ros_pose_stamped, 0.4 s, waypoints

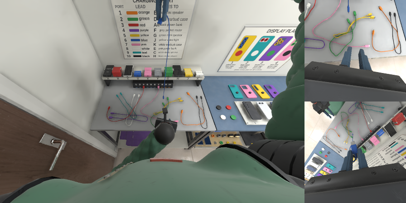R 644 -139 1396, 0 1 -100, 67 74 0, 15. L 401 -151 945, 61 -28 -74, -42 -91 1, 21. Base. Head -9 54. Camera 132 -17 1549, 57 -9 -82, -16 -99 0
right_pose: {position: {x: 0.6439, y: -0.1388, z: 1.3964}, orientation: {x: -0.362, y: -0.932, z: -0.004, w: 0.003}}
right_gripper: {position: 0.0151}
left_pose: {position: {x: 0.4006, y: -0.1512, z: 0.9451}, orientation: {x: 0.912, y: -0.197, z: 0.351, w: 0.080}}
left_gripper: {position: 0.0210}
base: {forward: 0.0000, left: 0.0000, turn_left: 0.000}
head: {pan: -0.164, tilt: 0.948}

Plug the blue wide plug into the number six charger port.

right_pose: {position: {x: 0.6286, y: -0.0947, z: 1.3996}, orientation: {x: -0.604, y: -0.797, z: -0.015, w: 0.019}}
right_gripper: {position: 0.0000}
left_pose: {position: {x: 0.4009, y: -0.1500, z: 0.9455}, orientation: {x: 0.913, y: -0.192, z: 0.350, w: 0.080}}
base: {forward: 0.0001, left: 0.0002, turn_left: 0.000}
head: {pan: -0.150, tilt: 0.943}
